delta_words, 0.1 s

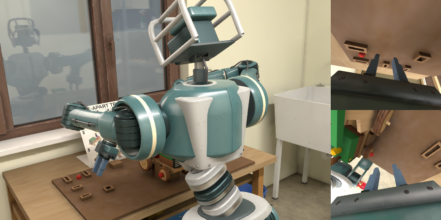R 80 466 1385, 13 95 -28, 13 26 96, 34. L -310 585 1279, -42 85 -31, 59 -1 -81, 34. Base. Camera 640, -1 25 97, 100 4 0

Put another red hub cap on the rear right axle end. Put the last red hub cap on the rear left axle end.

R left 18 up 9 away 18 tipnear 2 cw 9 tipright 4 L left 49 down 1 away 18 tipnear 4 tipleft 7 B500500500
